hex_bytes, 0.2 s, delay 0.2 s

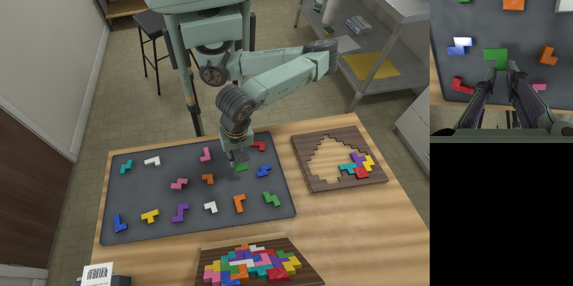R 7 625 354, -1 100 0, -97 -1 -23, 16. Base. Camera 704, -8 83 55, 100 10 0

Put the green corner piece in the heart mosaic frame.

8314C280A80180783EED9800800800
